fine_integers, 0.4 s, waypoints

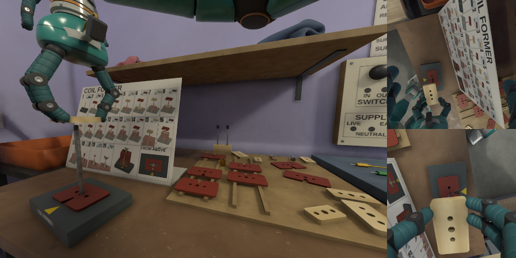R 421 178 187, -3 2 -100, -84 54 4, 40, tips 0 -31 145, 12 25 146, -12 26 146. L 563 291 400, 14 -5 -99, 75 -64 14, 126, tips 0 75 145, 12 -74 147, -12 -74 147. Base. Head -3 6. Camera 184 -6 182, 99 -6 -10, -6 -100 0
42143,17766,18727,15050,-27423,-532,4016,0,-3141,14489,1152,2529,14635,-1151,2642,14601,56272,29147,40006,27483,12776,1632,12610,0,7514,14544,1152,-7404,14656,-1151,-7404,14655,0,0,0,-595,983

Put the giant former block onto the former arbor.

42077,17743,16880,15060,-27410,-537,2529,0,-930,13847,1152,686,14104,-1151,961,14101,56286,29158,40003,27482,12776,1632,12610,0,7514,14544,1151,-7404,14656,-1152,-7404,14655,1,-1,0,-607,1001
